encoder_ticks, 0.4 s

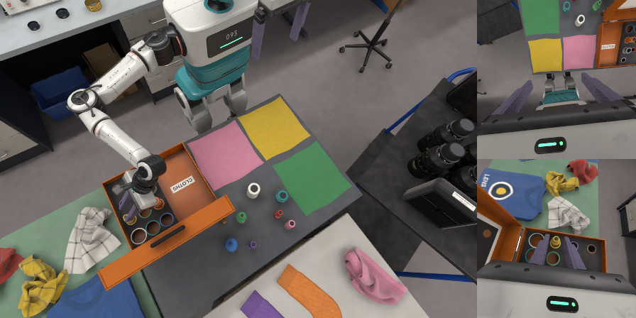R joints 89 76 -88 93 -127 101 105, 432 -628 985, -1 -61 -79, -100 3 -1, 37. L joints 152 -5 -114 46 -26 115 -128, 373 -10 1338, 0 0 -100, 0 -100 0, 128. Torso joints 364. Base. Camera 758 -439 1849, -29 26 -92, 58 81 5
3059,2916,1043,3107,608,3202,3240,37,3772,1988,755,2567,1747,3355,595,128,364,0,0,2048

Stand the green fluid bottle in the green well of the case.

3093,2862,1045,3227,657,3298,3324,42,3772,1990,757,2570,1745,3354,596,128,364,0,0,2048
